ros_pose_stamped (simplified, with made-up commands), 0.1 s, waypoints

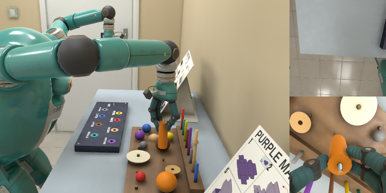R 547 -209 133, 1 0 -100, -67 74 -1, 21, tips 0 -19 145, 12 19 146, -12 19 146. L 283 460 216, 0 0 -100, 0 -100 0, 126, tips 0 75 145, 12 -74 147, -12 -74 147. Base. Camera 482 -1042 508, 0 95 -32, 100 1 3
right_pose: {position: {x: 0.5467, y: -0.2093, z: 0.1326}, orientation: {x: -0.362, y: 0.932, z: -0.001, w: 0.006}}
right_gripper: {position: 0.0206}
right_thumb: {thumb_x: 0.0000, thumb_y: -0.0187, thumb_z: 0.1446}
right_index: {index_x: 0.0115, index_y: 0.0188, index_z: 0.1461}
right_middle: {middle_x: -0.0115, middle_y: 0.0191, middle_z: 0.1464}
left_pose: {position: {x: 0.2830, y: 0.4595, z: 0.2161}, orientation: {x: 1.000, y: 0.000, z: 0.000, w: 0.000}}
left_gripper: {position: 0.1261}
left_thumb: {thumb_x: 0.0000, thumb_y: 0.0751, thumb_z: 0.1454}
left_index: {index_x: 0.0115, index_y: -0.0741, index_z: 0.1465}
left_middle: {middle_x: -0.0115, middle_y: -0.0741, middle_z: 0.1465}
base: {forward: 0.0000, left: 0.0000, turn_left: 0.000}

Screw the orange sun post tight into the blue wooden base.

right_pose: {position: {x: 0.5239, y: -0.1641, z: 0.1518}, orientation: {x: -0.445, y: 0.895, z: 0.000, w: 0.003}}
right_gripper: {position: 0.0065}
right_thumb: {thumb_x: 0.0000, thumb_y: -0.0082, thumb_z: 0.1406}
right_index: {index_x: 0.0115, index_y: 0.0101, index_z: 0.1433}
right_middle: {middle_x: -0.0115, middle_y: 0.0097, middle_z: 0.1436}
left_pose: {position: {x: 0.2834, y: 0.4600, z: 0.2162}, orientation: {x: 1.000, y: 0.000, z: 0.000, w: 0.000}}
base: {forward: 0.0004, left: 0.0005, turn_left: 0.000}
